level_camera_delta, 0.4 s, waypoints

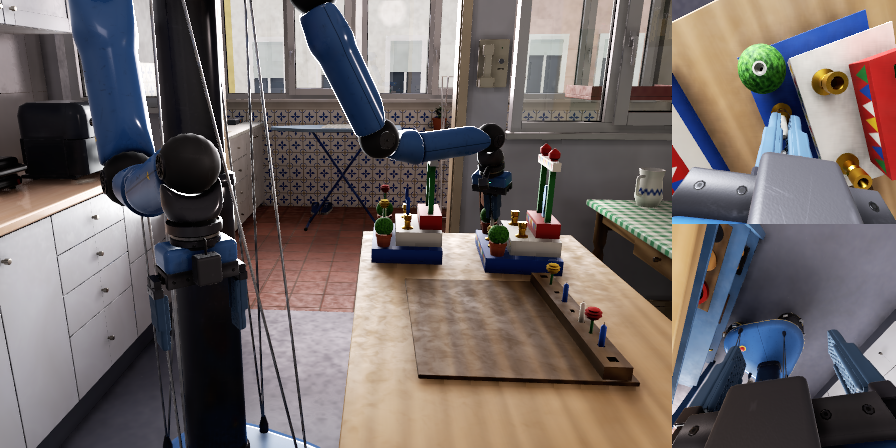R -182 330 654, 0 100 0, -83 0 -56, 94. L 438 377 1441, 17 97 20, 78 0 -63, 9. Base. Camera 495, 0 27 96, 100 0 0

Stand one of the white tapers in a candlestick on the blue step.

R500500500 L500505500500501500514 B500500500
